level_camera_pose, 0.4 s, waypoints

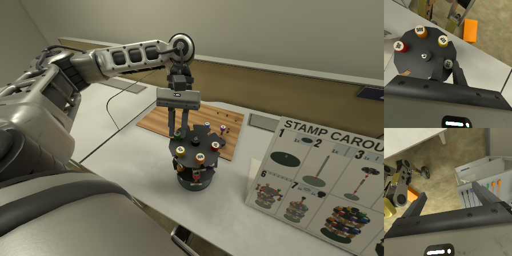R 496 198 -365, 0 100 0, 85 0 -52, 110. L -42 270 254, -8 88 -47, -98 0 18, 22. Base. Head 31 45. Camera 480, 0 70 71, 100 0 0
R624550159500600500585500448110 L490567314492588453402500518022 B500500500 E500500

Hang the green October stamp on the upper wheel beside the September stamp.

L490568314491588453402500520000 E499500
